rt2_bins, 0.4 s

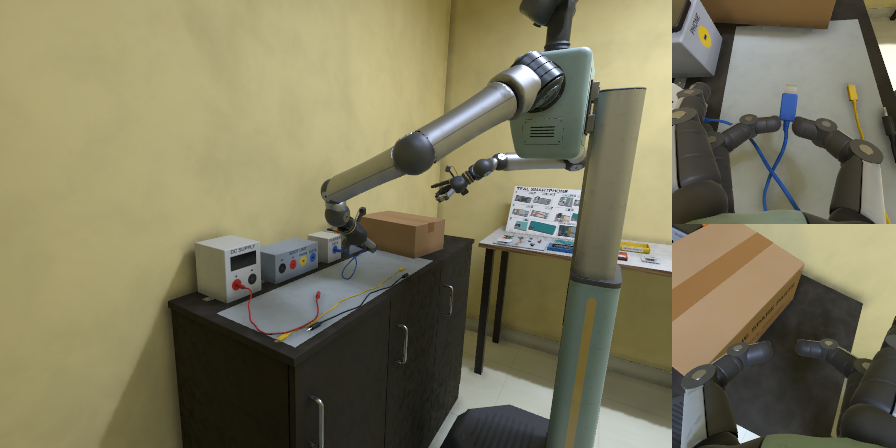R 493 -302 1062, 75 25 -61, 46 -86 21, 21, tips 0 -20 129, 23 102 129, 0 18 131, -23 103 129. L 539 222 936, 4 -78 -63, -99 5 -12, 10, tips 0 17 129, 23 -79 145, 0 -10 132, -23 -86 142. Base. Camera -95 1273 1270, 58 -79 -20, -81 -59 1

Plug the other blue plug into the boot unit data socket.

0 128 128 128 128 128 128 211 128 128 128 128 128 128 128 128 128 128 128 128 135 145 137 113 133 185 255 128 129 128 128 130 129 128 127 129 128 128 129 128 128 128
